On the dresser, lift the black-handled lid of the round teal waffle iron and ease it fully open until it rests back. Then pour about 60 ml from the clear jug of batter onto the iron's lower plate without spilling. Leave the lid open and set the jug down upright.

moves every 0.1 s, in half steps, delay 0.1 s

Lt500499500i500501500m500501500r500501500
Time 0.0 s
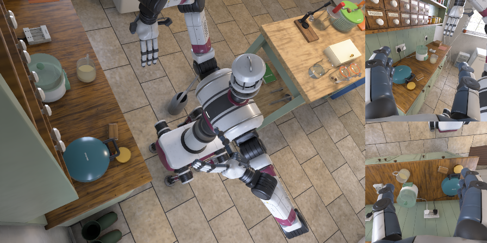C564 R515701406500600500545500411126t500425645i523574647m500574647r477574647e560682459 L577700310418508556556496583126t500576645i523426647m500426647r477426647e683740247

L496516502494502497500t500491500i500509500m500509500r500509500
L489538504485502494500t500488500i500512500m500512500r500512500
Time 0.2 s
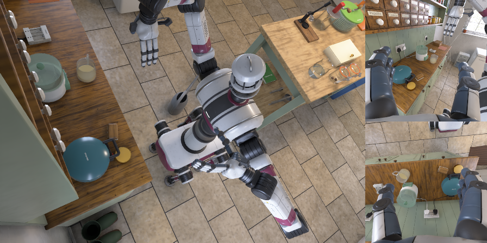C564 R515701406500600500545500411126t500425645i523574647m500574647r477574647e560682459 L576701310418509556556497583126t500573645i523429647m500429647r477429647e683740247

L476562511476504490500t500489500i500511500m500511500r500511500
L467580514470506487500t500491500i500511500m500511500r500511500
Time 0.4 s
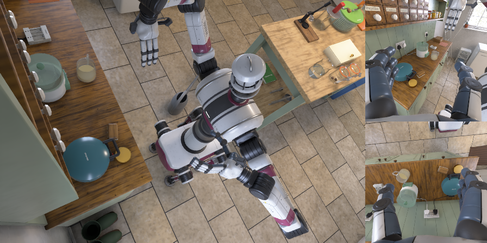C564 R515701406500600500545500411126t500425645i523574647m500574647r477574647e560682459 L574708311419516556557502582110t500565645i523438647m500438647r477438647e681739247

L457590517465506485500t500493500i500511500m500511500r500511500
L450592521463504486500t500494500i500511500m500511500r500511500
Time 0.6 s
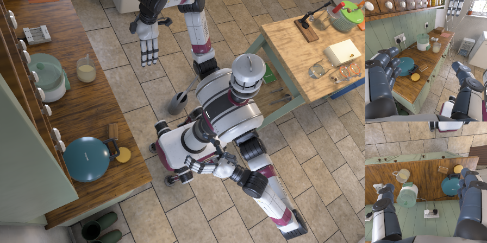C564 R515701406500600500545500411126t500425645i523574647m500574647r477574647e560682459 L570717313422528556560509580099t500561646i523444647m500444647r477444647e678737246

L443592525465504485500t500494500i500511500m500511500r500511500
L438588525467504486500t500493499i500511500m500511500r500511500
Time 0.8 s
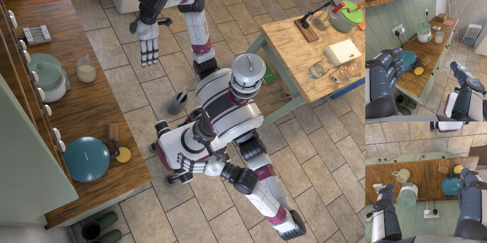C564 R515701406500600500545500411126t500425645i523574647m500574647r477574647e560682459 L564727315424539553562516577090t500558646i523450647m500450647r477450647e671733246

L434584525465504487500t500492499i500511500m500511500r500511500e417456502
L431584524466504489500t500491500i500511500m500511500r500511500
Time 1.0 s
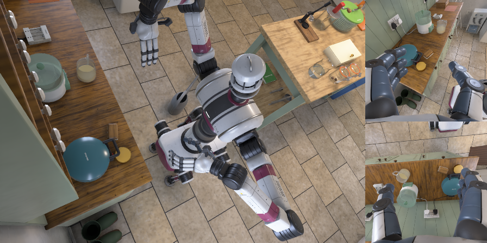C564 R515701406500600500545500411126t500425645i523574647m500574647r477574647e560682459 L557737318427549549564522574079t500553645i523457647m500457647r477457647e663728246

L428582526468504488500t500490500i500512500m500512500r500512500
L424576528468504488500t500490500i500512500m500512500r500512500
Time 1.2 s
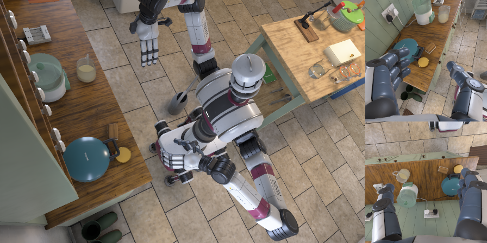C564 R515701406500600500545500411126t500425645i523574647m500574647r477574647e560682459 L549746320431557544567527569068t500549645i523464647m500464647r477464647e653723247

L422574529467502491500t500490500i500510500m500510500r500510500
L420574528467502491500t500490500i500506500m500506500r500506500e386464542
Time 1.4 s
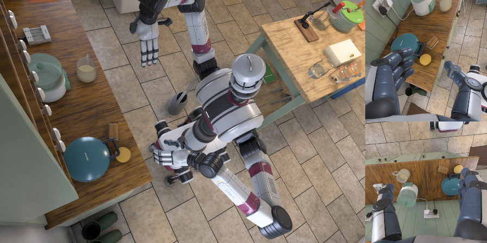C564 R515701406500600500545500411126t500425645i523574647m500574647r477574647e560682459 L541754323434565538569532565055t500543645i523470647m500470647r477470647e641718251

L418570529467502491500t500489500i500504500m500504500r500504500
L415568528467504491500t500488500
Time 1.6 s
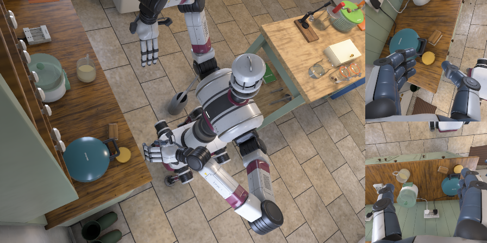C564 R515701406500600500545500411126t500425645i523574647m500574647r477574647e560682459 L533762326437572531571537560047t500538645i523473647m500473647r477473647e629715256

L415564528466504491500t500497499i500503499m500503499r500503499
L417560527464502492500t500490497i500506498m500506498r500506498
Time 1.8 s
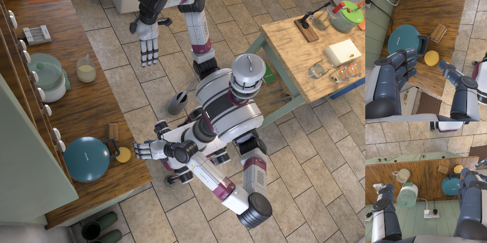C564 R515701406500600500545500411126t500425645i523574647m500574647r477574647e560682459 L526767328440576525573540555041t500533645i523474647m500474647r477474647e623713259

L430548522467502493500t500497500i500501500m500501500r500501500
L450532516475502496500t500491498i500503499m500503499r500503499e439498554
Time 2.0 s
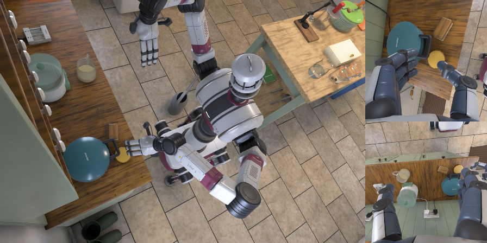C564 R515701406500600500545500411126t500425645i523574647m500574647r477574647e560682458 L516775331443581513576545547034t500529644i523477646m500477646r477477646e607711271

L473516508485500497500t500499501i500497501m500497501r500497501
L489504501
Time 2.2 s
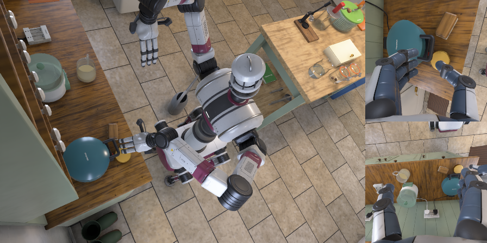C564 R515701406500600500545500411126t500425645i523574647m500574647r477574647e560682458 L513777332445583509577547544031t500526644i523477646m500477646r477477646e603711275

L497500499
hold
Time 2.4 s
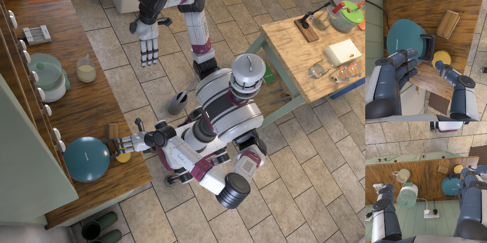C564 R515701406500600500545500410126t500425645i523574647m500574647r477574647e560682459 L513777332445583508577547544035t500528645i523475647m500475647r477475647e602711275

Li500499500m500499500r500499500
L498504501t500499500i500501500m500501500r500501500
L493524504500502500500i500501500m500501500r500501500
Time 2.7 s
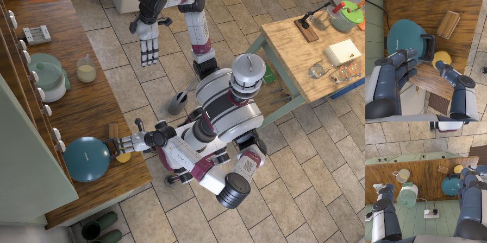C564 R515701406500600500545500410126t500425645i523574647m500574647r477574647e560682459 L512777332445583508577547544036t500528645i523474647m500474647r477474647e602711276

L486548508500504500500
L476568511500504500500
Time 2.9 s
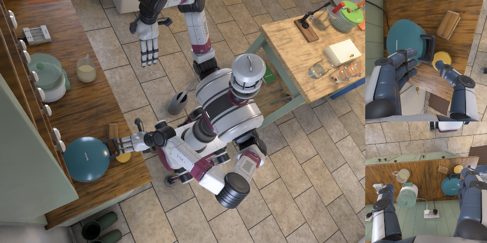C564 R515701406500600500545500411126t500425645i523574647m500574647r477574647e560682459 L512780333445583508577547543035t500527645i523475647m500475647r477475647e600713276

L469576510e462542514
L466574509500502500500e463548511
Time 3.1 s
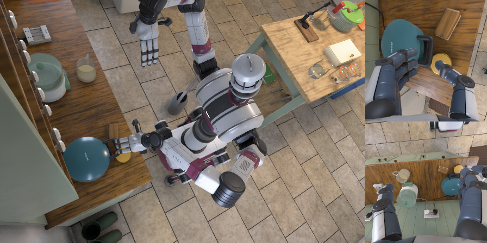C564 R515701406500600500545500411126t500425645i523574647m500574647r477574647e560682458 L509788334445583509578547542034t500527645i523475647m500475647r477475647e596717278

L465568508t500496500i500503500m500503500r500503500
L469550506499502503500t500494498i500503499m500503499r500503499
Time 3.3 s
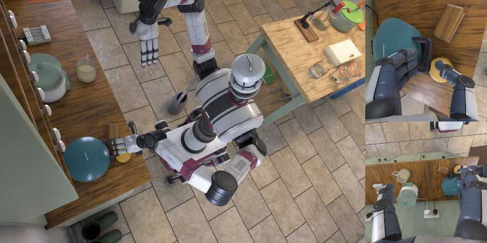C564 R515701406500600500545500411126t500425645i523574647m500574647r477574647e560682459 L505796335445583509578547541034t500527645i523476647m500476647r477476647e592722280

L477536504t500497500i500503500m500503500r500503500
L487518501t500494498i500504499m500504499r500504499
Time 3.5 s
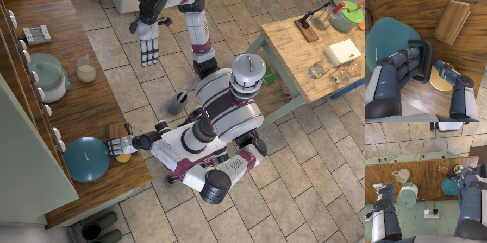C564 R515701406500600500545500411126t500425645i523574647m500574647r477574647e560682459 L502801335445583509578547541028t500524644i523478646m500478646r477478646e590725281

Lt500488496i500507498m500507498r500506498
Lt500485495i500508498m500508498r500505499
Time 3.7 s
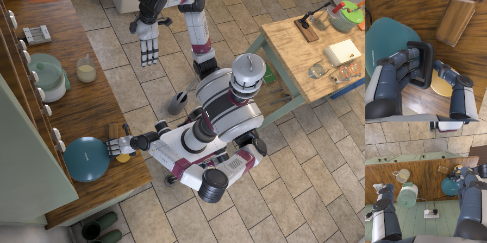C564 R515701406500600500545500411126t500425645i523574647m500574647r477574647e560682459 L501802335444583509578548541024t500521644i523479646m500480646r477482645e589725281

Lt500500502i500503501m500502501r500501502
Lt500506503i500497502m500496502r500496502
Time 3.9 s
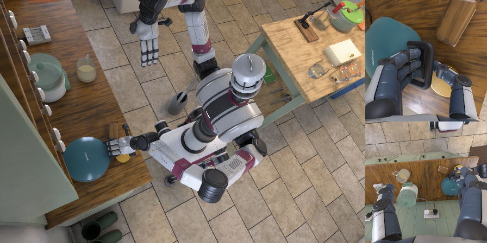C564 R515701406500600500545500410126t500425645i523574647m500574647r477574647e560682459 L501803335445583509578547541013t500515642i523484645m500485645r477485645e589725281

Lt500498500i500500501m500499500r500499500
Lt500485494i500507498m500508498r500507498
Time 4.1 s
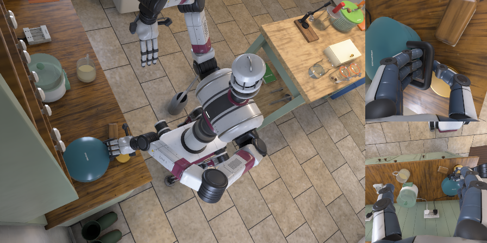C564 R515701406500600500545500410126t500425645i523574647m500574647r477574647e560682459 L501802335445583509578548541019t500518644i523484646m500482646r477483646e589725281

Lt500482493i500508497m500510497r500509497
Lt500487495r500507498
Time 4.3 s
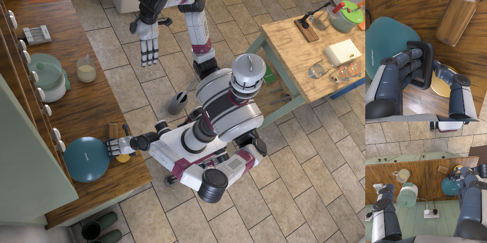C564 R515701406500600500545500410126t500425645i523574647m500574647r477574647e560682459 L501803335445583509578547541010t500514642i523486645m500486645r477487645e589725281

L497490499t500491497i500503499m500503499
L497476499499500503500t500497499i500500501m500499501r500499501
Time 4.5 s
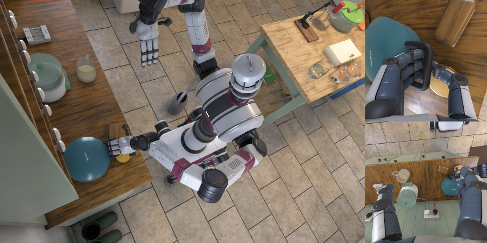C564 R515701406500600500545500410126t500425645i523574647m500574647r477574647e560682459 L501803335445583509578548541001t500510641i523489644m500491644r477491643e589725281

L497458499497500506500t500500501i500499502m500497502r500497502
L495444498496500509500t500502501i500498502m500497502r500496502
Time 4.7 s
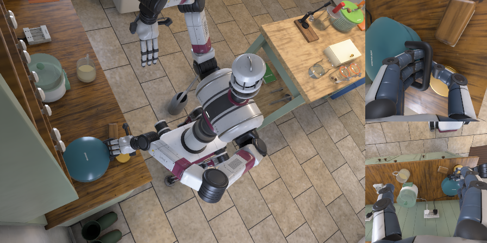C564 R515701406500600500545500411126t500425645i523574647m500574647r477574647e560682459 L501800335444582509577549541002t500510642i523489644m500491644r477491644e590723281

L493436499494500510500t500502501i500497501m500497501e515472499
L489426497493500513500t500502501i500497501m500497501r500497501
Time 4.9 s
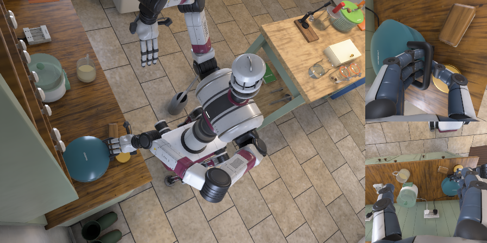C564 R515701406500600500545500411126t500425645i523574647m500574647r477574647e560681459 L501794335441580507576552540007t500513643i523489645m500489645r477488645e592720281

L485418494493500516500t500502501
L479410491492500518500i500497501m500498501r500498501
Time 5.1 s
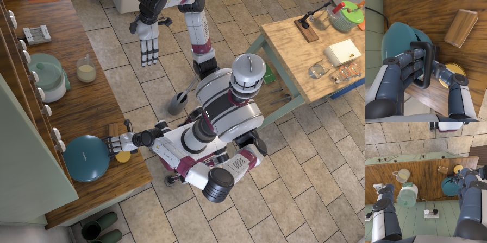C564 R515701406500600500545500411126t500425645i523574647m500574647r477574647e560681459 L500789335438578506574555539010t500515644i523487646m500487646r477487645e593718282

L473408488492500518500t500502500i500497501m500497501r500497501e517466507
L465408483492500518500e513474507
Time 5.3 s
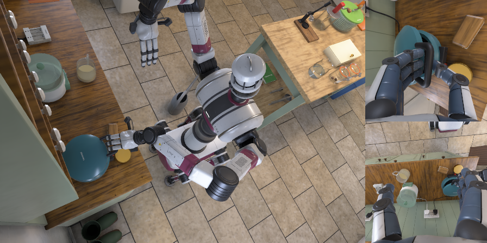C564 R515701406500600500545500410126t500425645i523574647m500574647r477574647e560682459 L497777333432573503569563536014t500518645i523486646m500486646r477486646e595712283

L458412477490500519500e509478509
L453414476490500519500e506482511
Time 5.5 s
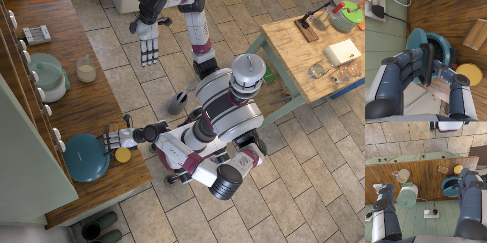C564 R515701406500600500545500411126t500425645i523574647m500574647r477574647e560682458 L493768331428569501565568534019t500521646i523484647m500484647r477484647e596710283

L449420473490500519500e501486513
L442428468490500519500t500495498e494494515
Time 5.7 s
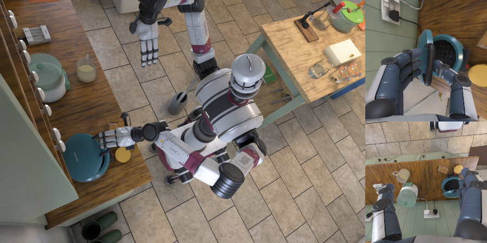C564 R515701406500600500545500411126t500425645i523574647m500574647r477574647e560682458 L487759329423564498560573532020t500522646i523484647m500484647r477484647e597708285

L435434465490500519500t500494498e486502517
L431440462490500519500t500493498e483506519
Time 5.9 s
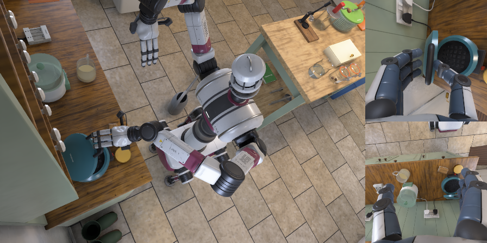C564 R515701406500600500545500411126t500425645i523574647m500574647r477574647e560682458 L481751325419559496555578529020t500522646i523484647m500484647r477484647e595708287

L429446462489500522500e475514521
L423456460489500522500t500493498
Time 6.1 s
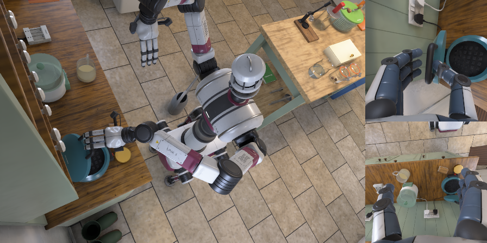C564 R515701406500600500545500411126t500425645i523574647m500574647r477574647e560682459 L473745321415553494550583526019t500521645i523484647m500484647r477484647e593710289

L421466459491500521500
L420474457490500519500t500495498
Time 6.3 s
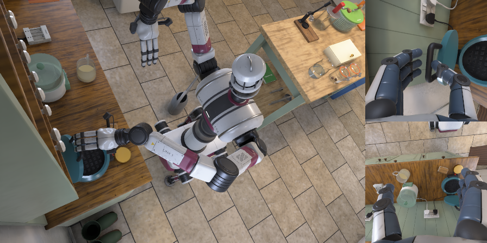C564 R515701406500600500545500411126t500425645i523574647m500574647r477574647e560682458 L465741317412546493544587523017t500518645i523484647m500484647r477484647e589713292

L423482460490498519500
L431490465492498518500
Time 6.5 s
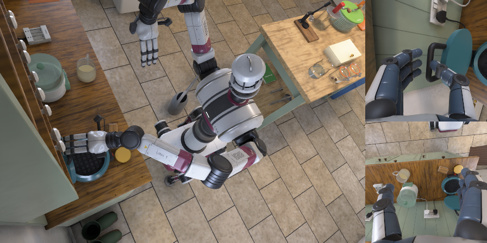C564 R515701406500600500545500411126t500425645i523574647m500574647r477574647e560682459 L457738312409541491538590519014t500516644i523484647m500484647r477484647e585717296

L440496469493500516500t500498500
L449500473493500513500t500499500
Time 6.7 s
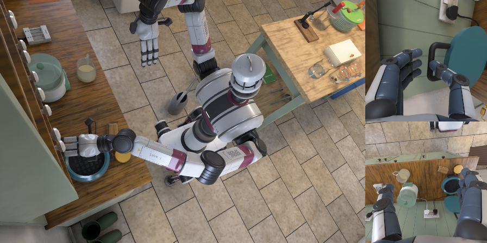C564 R515701406500600500545500411126t500425645i523574647m500574647r477574647e560682458 L450737309407535490533593517014t500516644i523484647m500484647r477484647e581722300

L457502480495500512500
L467504486498500508500t500501501
